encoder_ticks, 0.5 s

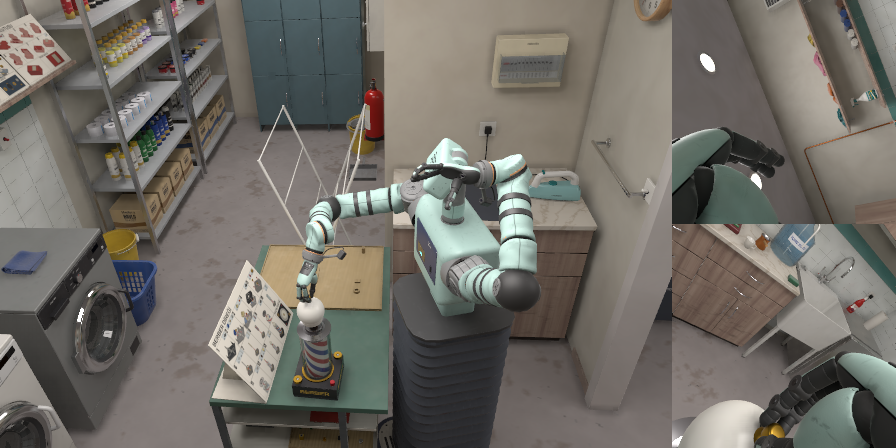R joints 74 32 -51 104 91 -95 65, 445 36 1253, 0 0 -100, 71 70 0, 7, tips 13 28 104, 21 46 105, 6 49 105. L joints 159 93 -54 126 138 -133 52, 156 258 1711, 81 54 -21, -58 69 -44, 81, tips 13 10 103, 18 -89 104, 3 -90 105. Torso joints 445. Base. Camera 511 1226 2340, -11 -81 -57, -98 18 -6
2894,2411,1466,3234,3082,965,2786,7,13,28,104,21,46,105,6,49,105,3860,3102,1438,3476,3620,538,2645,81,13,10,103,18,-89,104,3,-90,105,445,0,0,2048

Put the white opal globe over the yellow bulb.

2867,2407,1455,3240,3046,984,2777,0,15,47,96,19,39,103,5,37,100,3860,3102,1438,3476,3620,538,2645,81,13,10,103,18,-89,104,3,-90,105,445,0,0,2048
